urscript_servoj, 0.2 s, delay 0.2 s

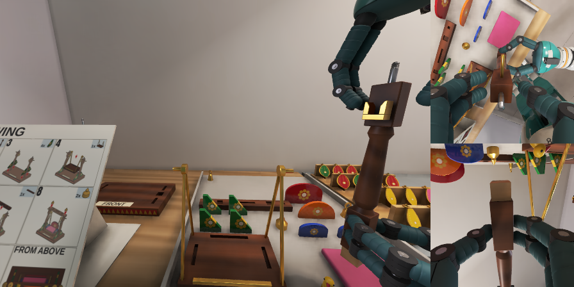R joints 57 71 -99 128 105 53 -137, 417 -120 135, 76 65 1, -65 76 0, 18, tips 0 -17 145, 12 18 146, -12 18 146. L joints 117 18 -70 70 -74 98 -63, 421 -116 308, -1 0 -100, -78 -63 1, 38, tips 0 28 145, 12 -27 147, -12 -27 147. Torso joints 477. Base. Head 17 11. Camera 197 27 286, 94 28 -20, 29 -96 0
servoj([1.0004, 1.2478, -1.7207, 2.2356, 1.8337, 0.9319, -2.3994]) # right
rq_move(219) # right
set_thumb([0.000, -0.017, 0.145]) # right
set_index([0.012, 0.018, 0.146]) # right
set_middle([-0.012, 0.018, 0.146]) # right
servoj([2.0479, 0.3197, -1.2224, 1.2181, -1.2979, 1.7093, -1.0987]) # left
rq_move(178) # left
set_thumb([0.000, 0.028, 0.145]) # left
set_index([0.012, -0.027, 0.147]) # left
set_middle([-0.012, -0.027, 0.147]) # left
set_torso([0.477])
set_base([0.000, 0.000, 0.0000])
set_head([0.2929, 0.2002])

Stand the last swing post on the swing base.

rq_move(249) # right
set_thumb([0.000, 0.006, 0.133]) # right
set_index([0.012, -0.003, 0.137]) # right
set_middle([-0.012, -0.004, 0.137]) # right
rq_move(248) # left
set_thumb([0.000, -0.005, 0.132]) # left
set_index([0.012, 0.002, 0.138]) # left
set_middle([-0.012, 0.002, 0.138]) # left
set_base([0.000, 0.000, 0.0001])
